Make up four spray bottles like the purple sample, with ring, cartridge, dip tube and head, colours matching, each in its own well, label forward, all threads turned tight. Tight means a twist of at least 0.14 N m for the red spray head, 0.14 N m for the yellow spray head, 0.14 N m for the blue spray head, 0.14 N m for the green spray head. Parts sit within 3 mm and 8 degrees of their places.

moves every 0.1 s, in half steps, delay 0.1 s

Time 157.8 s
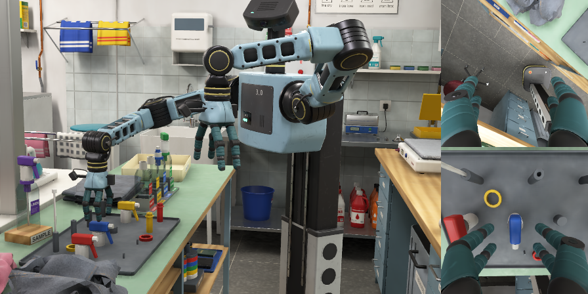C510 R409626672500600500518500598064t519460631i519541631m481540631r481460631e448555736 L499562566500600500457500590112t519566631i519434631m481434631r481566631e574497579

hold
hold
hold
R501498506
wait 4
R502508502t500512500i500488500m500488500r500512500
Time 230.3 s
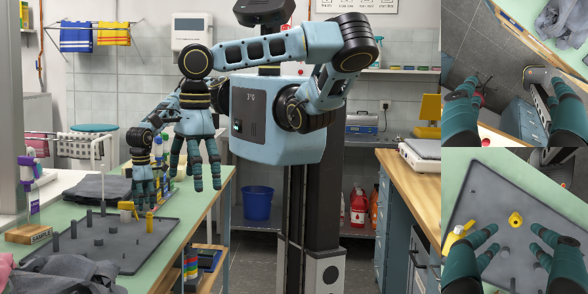C510 R440627704506600502535500406050t519467631i519533631m481533631r481467631e479535756 L488562518500600500458500591112t519566631i519434631m481434631r481566631e564497530

hold
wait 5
R502500502
hold
hold
R502514500t500512500i500488500m500488500r500512500
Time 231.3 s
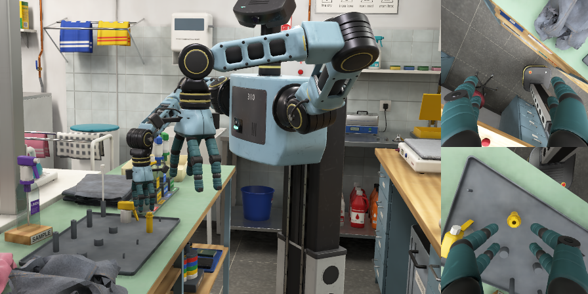C510 R440628704505600502535500406050t519467631i519533631m481533631r481467631e478535756 L488562518500600500458500591112t519566631i519434631m481434631r481566631e563497530

R502528500
R502538500t500512500i500488500m500488500r500512500
R502538500t500512500i500488500m500487500r500513500
R502526502t500502499i500498499m500497499r500503499
Rt500505499i500492498m500492498r500508498
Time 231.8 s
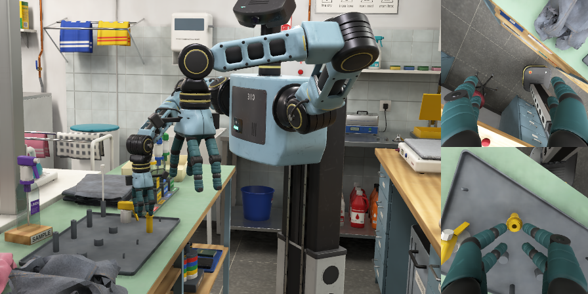C510 R440633704505600502535500406020t519483631i519519631m481519631r481481631e476537755 L488562518500600500458500591112t519566631i519434631m481434631r481566631e563497530

R504504501t500504500i500495500m500495500r500505500
Rt500503501i500496501m500496501r500504501
Rt500498501i500502501m500497501r500503501
Rt500502499i500497499m500498499r500502499
R500498500t500506498i500491497m500494497r500506497
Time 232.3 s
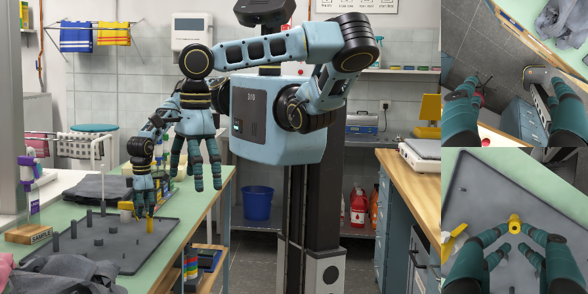C510 R440634704505600502535500406017t519483632i519517632m481513631r481487631e476537755 L488562518500600500458500591112t519566631i519434631m481434631r481566631e563497530

R500484500t500507497i500490496m500493496r500507496
R502462500t500507497i500489496m500493497r500507497
R502432502
R501406506500494500500e541478518
R495392528500474502500t500506498e563472524
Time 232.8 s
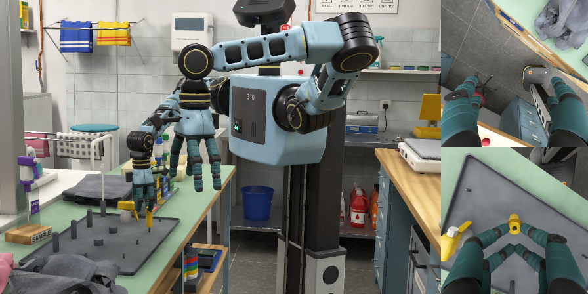C510 R440628704505600502535500406014t519486630i519516631m481507628r481493628e478536756 L488562518500600500458500591112t519566631i519434631m481434631r481566631e563497530

R489388551497452504500
R482388574497430506500
R479390590499418508500
R480388596501410508500
R482388598501408508500e586482508
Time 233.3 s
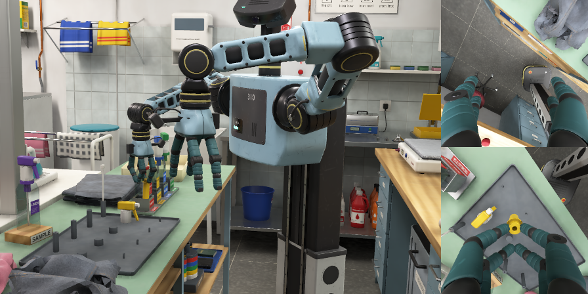C510 R437606716500600501567501426014t519486630i519516631m481507628r481493628e493529760 L488562518500600500458500591112t519566631i519434631m481434631r481566631e563497530

R486386599502406509500e577488502
R488386599502406509500e571494501
R491386602504406509500e561498499
R494388601506406509500e551504499
R497398603508404512500
